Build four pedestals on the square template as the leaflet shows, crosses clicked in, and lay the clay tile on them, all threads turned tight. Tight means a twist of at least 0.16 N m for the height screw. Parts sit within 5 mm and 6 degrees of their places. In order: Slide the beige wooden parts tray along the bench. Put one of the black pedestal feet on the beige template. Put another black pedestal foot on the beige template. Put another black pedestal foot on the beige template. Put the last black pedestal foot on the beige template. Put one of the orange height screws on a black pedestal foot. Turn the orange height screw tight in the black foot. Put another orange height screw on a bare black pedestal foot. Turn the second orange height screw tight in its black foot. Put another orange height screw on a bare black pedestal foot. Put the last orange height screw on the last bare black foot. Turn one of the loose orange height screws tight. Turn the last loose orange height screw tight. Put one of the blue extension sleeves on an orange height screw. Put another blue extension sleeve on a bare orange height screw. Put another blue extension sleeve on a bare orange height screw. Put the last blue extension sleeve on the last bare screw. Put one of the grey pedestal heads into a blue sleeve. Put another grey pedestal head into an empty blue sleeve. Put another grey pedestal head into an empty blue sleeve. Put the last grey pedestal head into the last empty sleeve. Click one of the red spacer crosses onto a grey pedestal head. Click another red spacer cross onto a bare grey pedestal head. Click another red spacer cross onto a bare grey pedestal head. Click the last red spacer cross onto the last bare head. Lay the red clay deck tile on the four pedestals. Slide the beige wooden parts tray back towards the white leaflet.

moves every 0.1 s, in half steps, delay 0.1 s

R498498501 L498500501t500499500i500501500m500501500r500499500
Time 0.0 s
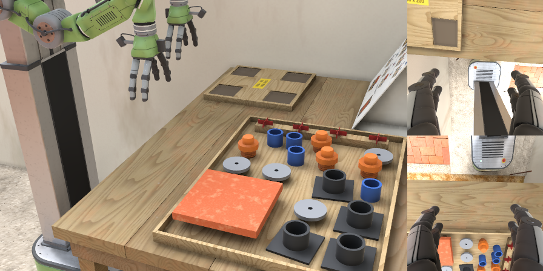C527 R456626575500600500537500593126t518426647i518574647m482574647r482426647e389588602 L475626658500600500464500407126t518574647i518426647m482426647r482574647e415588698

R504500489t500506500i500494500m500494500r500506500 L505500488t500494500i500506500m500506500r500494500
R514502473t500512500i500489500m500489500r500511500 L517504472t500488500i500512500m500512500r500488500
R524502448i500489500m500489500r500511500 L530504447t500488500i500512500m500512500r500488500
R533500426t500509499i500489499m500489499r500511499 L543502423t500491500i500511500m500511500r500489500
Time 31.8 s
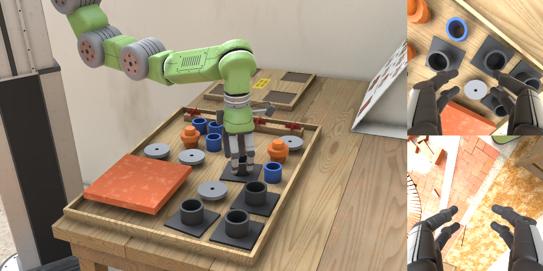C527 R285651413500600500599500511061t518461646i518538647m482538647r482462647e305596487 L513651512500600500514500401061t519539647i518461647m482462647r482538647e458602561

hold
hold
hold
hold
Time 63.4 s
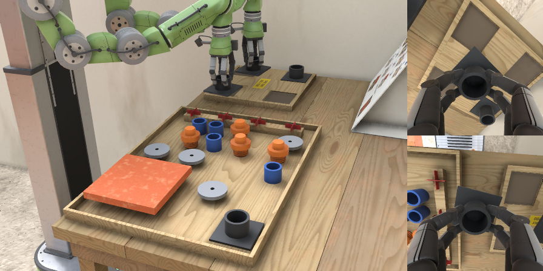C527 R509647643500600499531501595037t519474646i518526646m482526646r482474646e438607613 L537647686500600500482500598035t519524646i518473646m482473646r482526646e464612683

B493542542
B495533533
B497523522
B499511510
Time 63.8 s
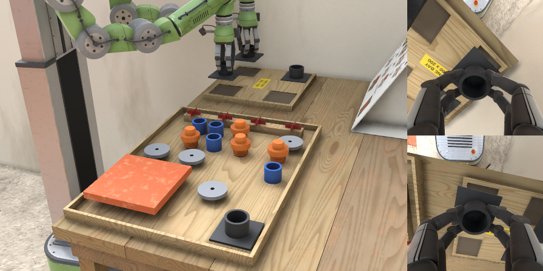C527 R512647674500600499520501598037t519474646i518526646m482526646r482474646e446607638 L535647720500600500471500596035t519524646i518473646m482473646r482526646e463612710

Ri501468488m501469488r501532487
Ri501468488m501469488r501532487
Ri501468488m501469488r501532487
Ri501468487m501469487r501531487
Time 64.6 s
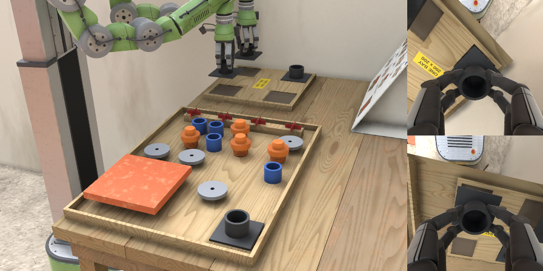C527 R512647677500600499519501598037t519474646i518526646m482526646r482474646e447607642 L534647723500600500470500595035t519524646i518473646m482473646r482526646e463612715

Ri501468487m501469487r501532487
Ri501468487m501469487r501532487
R496502500i502468487m502469487r502532487 L496502500
R493516499500498500500i502468487m502469487r502532487 L490516503
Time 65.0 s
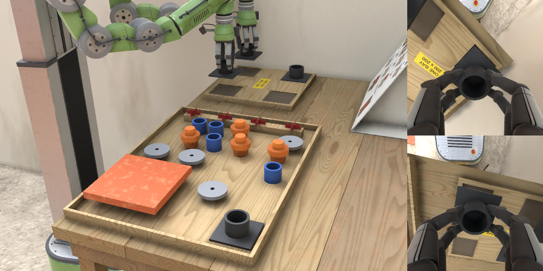C527 R512647676500600500519500598037t519474646i518526646m482526646r482474646e447607642 L534647722500600500470500595035t519524646i518473646m482473646r482526646e463612715

R492532497500496500500i502468487m502469487r502532487 L487532502500498500500e487518500
R494550496i502468487m502469487r502532487e497514499 L490548498e487524500
R496554497i502468487m502469487r502532487e496506497 L496554497e490526498
R496548497i502468487m502469487r502531487 L497548499e493522499
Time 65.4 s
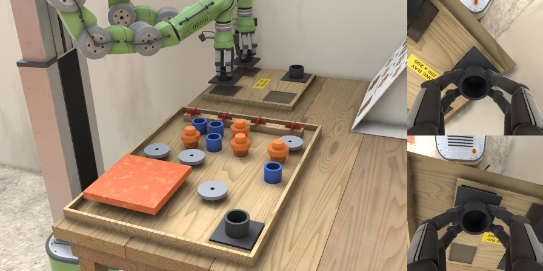C527 R511655676500600499518501598037t519474646i518526646m482526646r482474646e445610641 L533655723499600500469500595035t519524646i518473646m482473646r482526646e460615714

R496532497i502468487m502469487r502531487 L497532499
R497514499i502468487m502469487r502532487
Ri502468487m502469487r502532487 Lt499479492i501533485m501533487r501469488
Ri502468487m502469487r502532487 L497496499
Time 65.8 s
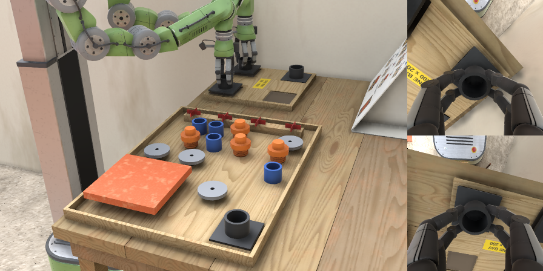C527 R512661676500600499518501598037t519474646i518526646m482526646r482474646e444613640 L533661723500600500469500595035t519524646i518473646m482473646r482526646e459619714

R496498497i502468487m502469487r502531487
Ri502468487m502469487r502531487
Ri502468487m502469487r502532487
Ri502468487m502469487r502532487
Ri502468487m502469487r502532487
Ri502468487m502469487r502532487
Ri502468487m502469487r502531487
Ri502468487m502469487r502531487
Ri502468487m502469487r502532487
R496496497i502468487m502469487r502532487 L498496496
Ri502468487m502469487r502532487 L497496495
Ri502468487m502469487r502532487
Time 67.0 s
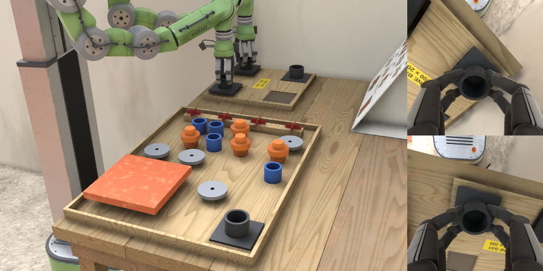C527 R511661676500600499518500598037t519474646i518526646m482526646r482474646e444613640 L533661722500600500469500595035t519524646i518474646m482473646r482526646e459619714

Rt499522491i502468487m502469487r502531487
Ri502468488m502469488r502531487
Ri502468487m502469487r502531487
R499502498i502468487m502469487r502531487 L497502499
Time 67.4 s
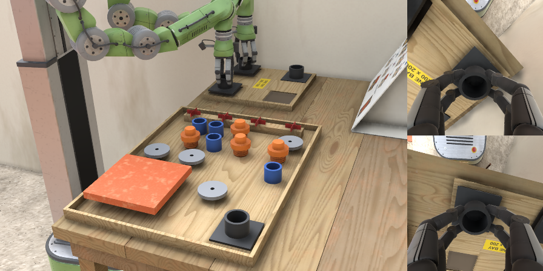C527 R511661675500600499518500598037t519474646i518527646m482526646r482474646e444613640 L533661722500600500469500595035t519524646i518474646m482473646r482526646e459619714

R500504500t499522492i502468487m502469487r502531487 L500506500
R500506500i502468487m502469487r502531487 L502508499
Ri502468487m502469487r502531487 L500504500
R497506499i502468487m502469487r502531487 L497506499
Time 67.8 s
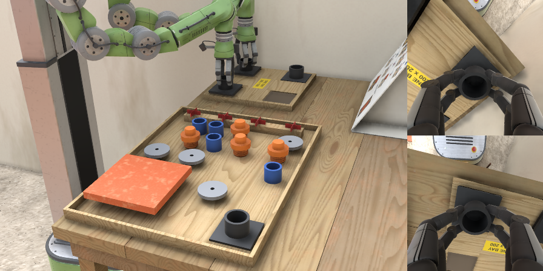C527 R512662676500600499518501598037t519474646i518526646m482526646r482474646e444613640 L533663722499600500469500595035t519524646i518474646m482473646r482526646e459620714

R497510499i502468487m502469487r502531487 L497510499
R497510499i502468487m502469487r502531487 L496508497
Ri502468487m502469487r502531487
Ri502468487m502469487r502531487 L497500499
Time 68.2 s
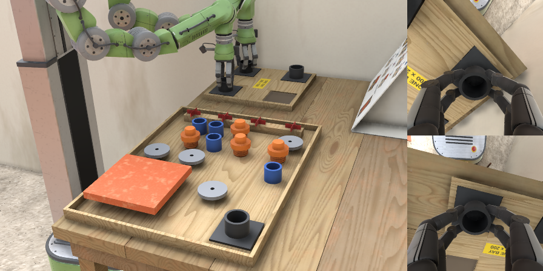C527 R512664676500600500518500598037t519474646i518526646m482526646r482474646e444614640 L533664722500600500469500595035t519524646i518474646m482473646r482526646e459621714

Ri502468487m502469487r502531487
Ri502468487m502469487r502531487
Ri502468487m502469487r502531487
Ri502468487m502469487r502531487
Ri502468487m502469487r502531487
Ri502468487m502469487r502531487
Ri502468487m502469487r502531487
Rt499520493i502471489m502471489r502528489 Lt499480493i501530488m501530489r501471490
Rt500509497i501486496m501486496r501513496 Lt500491497i500514496m500514496r500487496
Rt500499500i500500501m500500501r500500501 L497498499t500501500i500500501m500500501r500500501
Ri500501500m500501500r500499500 Lt500501500i500499500m500499500r500501500
Rt500499500i500502500m500502500r500499500 Lt500501500i500499500m500499500r500501500
R496498497t500499500i500502500r500499500 Lt500502500i500499500m500498500r500501500
Rt500497500i500503500m500503500r500497500 Lt500504500i500497500m500497500r500503500
R497496499t500489500i500510500m500511500r500489500 L497496499t500511500i500490500m500490500r500510500
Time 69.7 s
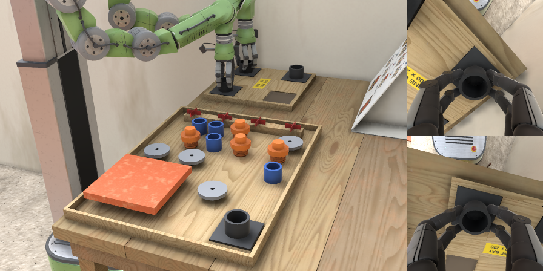C527 R512664676500600500518500598043t519471646i518530647m482529646r482471647e444614640 L533664722500600500469500595041t519528646i518471647m482470647r482529647e459621714

R497494499m500511500r500490500 L497492499t499510500i500489500m500490500r500511500
R497478499t500494501i500507500m500508500r500493500 L499476498i500493500m500494500r500508500
R497458499m500502500 L499458498r500503500
R497444499 L499444498t500501500
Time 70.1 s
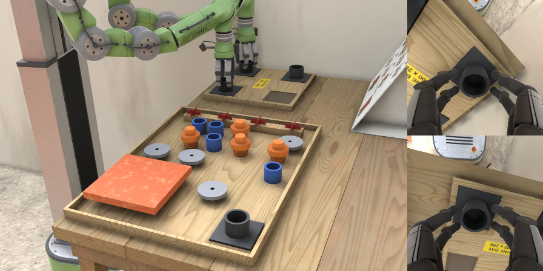C527 R512661676500600499518500598061t519461646i518538647m482539646r482462647e444614640 L533661722500600500469500595060t518538646i518461647m482461647r482539647e459620714

R497442499e505484502 L496444497e504456500
R497460499 L496458497
R497480499 L497480499
hold
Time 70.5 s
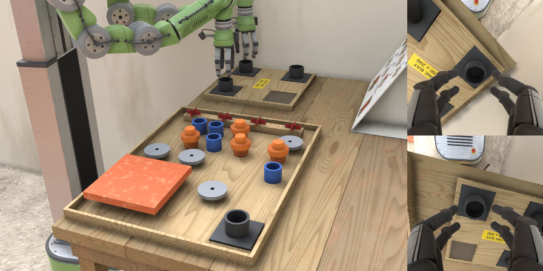C527 R512652676501600500518500598061t519462647i518538647m482538647r482462647e445610641 L533652722500600500469500595061t518538646i518461647m482461647r482539647e460612714

R499498498
hold
B500497495
B499490484
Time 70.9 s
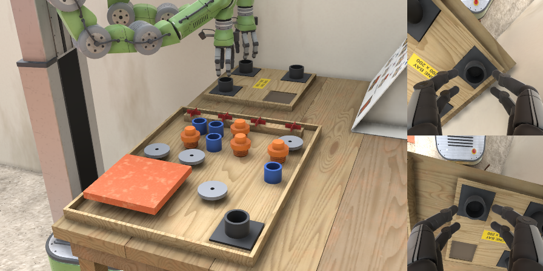C527 R512652676500600499518500598061t519462647i518538647m482538647r482462647e446610641 L533652722500600500469500595061t518538646i518461647m482461647r482539647e460612714

B498481468
B497472454
B496464442
B494458433
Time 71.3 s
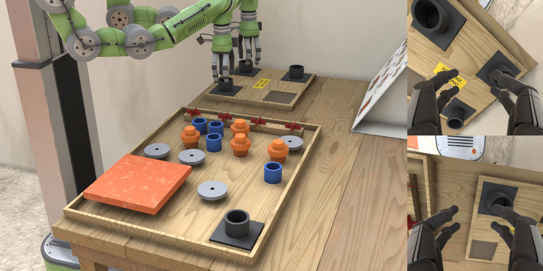C527 R509652655500600499528501596061t519462647i518538647m482538647r482462647e441610630 L535652700500600500479500598061t518538646i518461647m482461647r482539647e461612702

B493455426
B493454424
B494455426
B494457430
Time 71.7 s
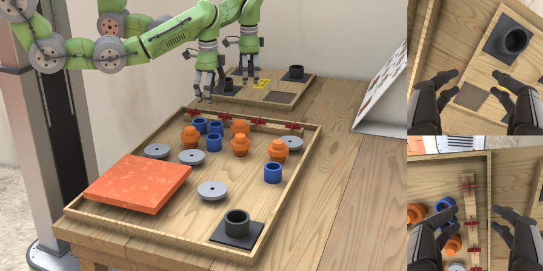C527 R495651612500600500547500588061t519462647i518538647m482538647r482462647e424610604 L530652650500600500500500600061t518538646i518461647m482461647r482539647e459612670

B495462437
B496469448
B497477462
B498485477
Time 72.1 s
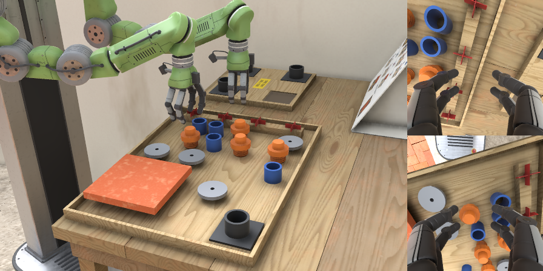C527 R478651581500600500562500579061t519462647i518538647m482538647r482462647e405610583 L519652612500600501517499598061t518538646i518461647m482461647r482539647e451612642

B500493489
B504495489
B508489477
B513480461
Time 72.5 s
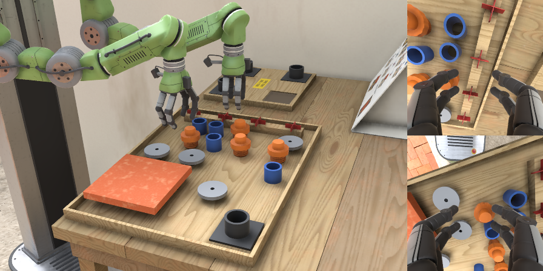C527 R474651574500600499565501576061t519462647i518538647m482538647r482462647e400610578 L516652603500600500522500598061t518538646i518461647m482461647r482539647e449612634

B518472448
B521466437
B523462430
B524460425
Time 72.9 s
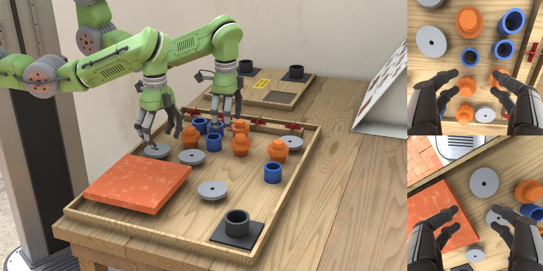C527 R460652542500600500576500565061t519462647i518538647m482538647r482462647e389610561 L506652564500600501537500593061t518538646i518461647m482461647r482539647e446612610

B524461425
B522462427
B520465434
B518470443
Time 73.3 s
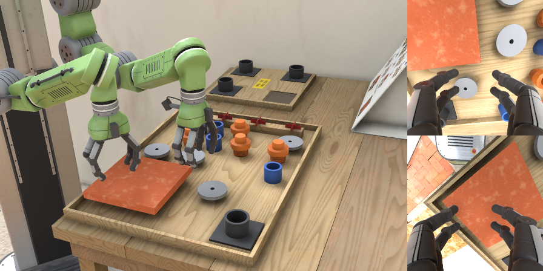C527 R434652506500600500588500547061t519462647i518538647m482538647r482462647e369610539 L484652517500600501556500583061t518538646i518461647m482461647r482539647e435612574

B515477455
B510484469
B505492484
B505503496
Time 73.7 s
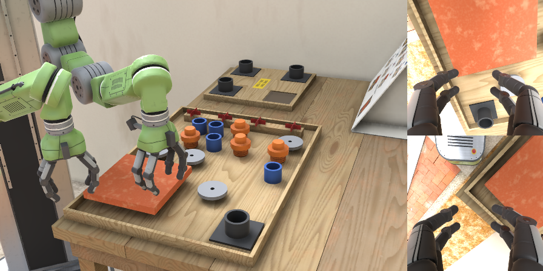C527 R416652488500600500593500536061t519462647i518538647m482538647r482462647e353610527 L467652493500600501565499576061t518538646i518461647m482461647r482539647e423612553

B510513501
B514519501
B513516500
hold
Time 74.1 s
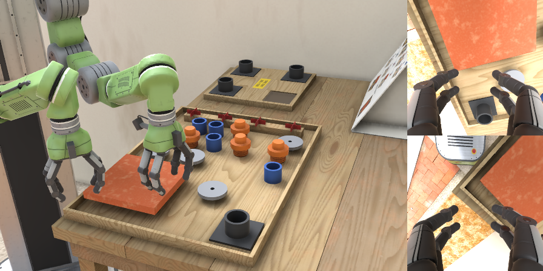C527 R422651487500600499593501536061t519462647i518538647m482538647r482462647e359609524 L473651492500600500565500576061t518538646i518461647m482461647r482539647e429612550

hold
hold
hold
hold
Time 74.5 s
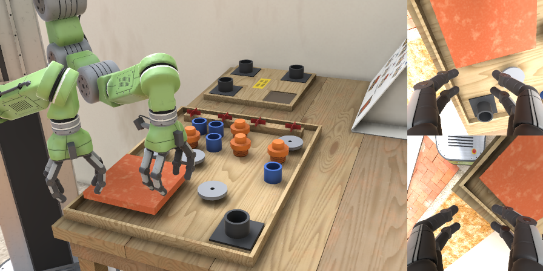C527 R421650486500600499593500536061t519462647i518538647m482538647r482462647e361609523 L473651491501600500565499576061t518538646i518461647m482461647r482539647e431612548

hold
hold
hold
L518504487500504500500
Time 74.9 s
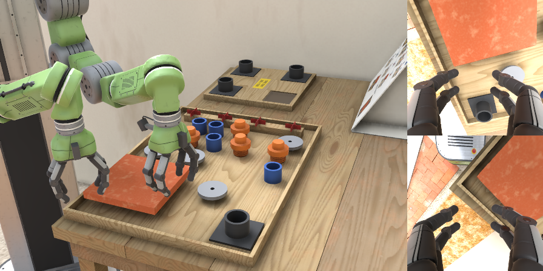C527 R423651486500600499593500536061t519462647i518538647m482538647r482462647e362609523 L474651491500600500565500576061t518538646i518461647m482461647r482539647e432612548

L539506474500508500500
L564506462500512500500
L577508453500514500500
L588506448500518500500
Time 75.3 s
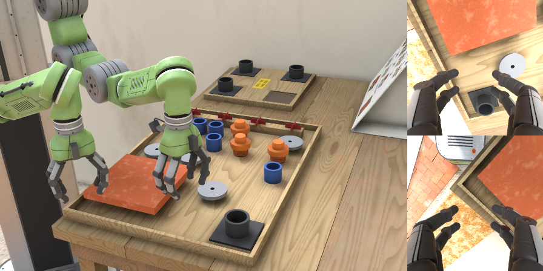C527 R423651486500600499593500536061t519462647i518538647m482538647r482462647e362609523 L483651486500600501570500571061t518538646i518461647m482461647r482539647e437610543

R505504497 L594506447500520500500
L596510451497518499500
L592516455496516497500
L575516463498514496500
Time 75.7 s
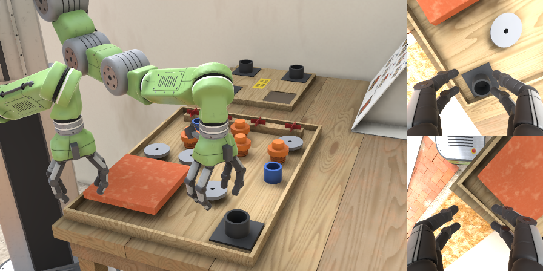C527 R423651486500600499593500536061t519462647i518538647m482538647r482462647e362609523 L501652477499600501579500562061t518538646i518461647m482461647r482539647e451601532

L559510471499510498500
L538506482499506498500
hold
hold
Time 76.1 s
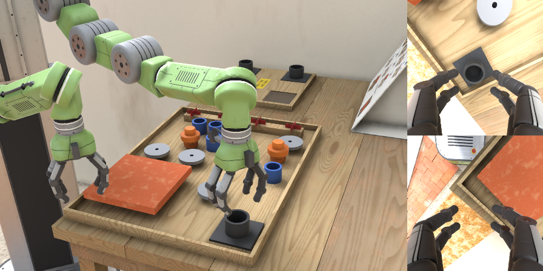C527 R423651486500600499593500536061t519462647i518538647m482538647r482462647e362609523 L510653473500600501582500557061t518538646i518461647m482461647r482539647e459592526

hold
hold
hold
hold
L505520491
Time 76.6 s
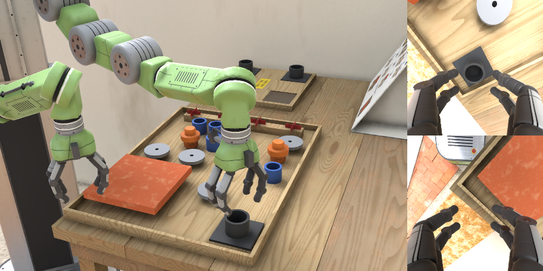C527 R423651486500600499593500536061t519462647i518538647m482538647r482462647e362609523 L510653473500600500582500557061t518538646i518461647m482461647r482539647e459592526

L504536489
L504552489
L507558492t500497500i500503500m500503500r500497500
L510556493t500495500i500505500m500505500r500495500
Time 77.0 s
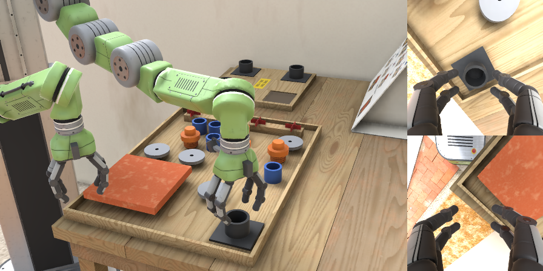C527 R423651486500600499593500536061t519462647i518538647m482538647r482462647e362609523 L509660472500600501582500557061t518538646i518462647m482461647r482539647e459594526

L510544493m500505500r500495500
L509528491t500495500i500505500m500505500r500495500
L509516491t500495500i500505500m500505500r500495500
L509508491t500495500i500505500m500505500r500495500
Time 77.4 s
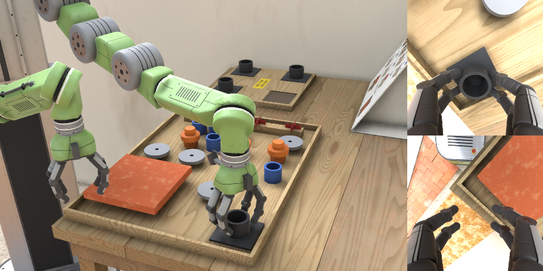C527 R423651486500600499593500536061t519462647i518538647m482538647r482462647e362609523 L509666472500600500582500557050t518533646i518467647m482466647r482533647e459596526

Lt500495500i500505500m500505500r500495500
Lt500495500i500506500m500505500r500495500
Lt500501500i500501500m500501500r500494500
Lt500499499i500503499m500502499r500498499
Lt500490497i500515496m500515496r500486496
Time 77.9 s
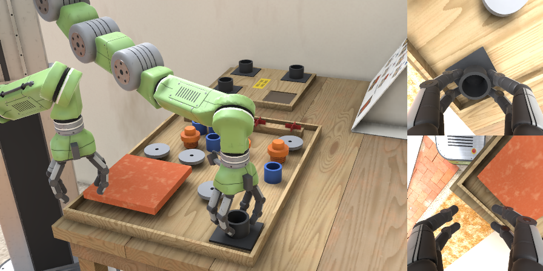C527 R423651486500600499593500536061t519462647i518538647m482538647r482462647e362609523 L509666472500600500582500557043t518529647i518470647m482470647r482528647e459596526

R505496497 L509498491t500480494i500527491m500527491r500475491
R505480497 L509478491t500475491i500534486m500534486r500467486
R505474497 L509452491t500477492m500532487r500468487
L508432494t499480493i500529489m500528490r500472489
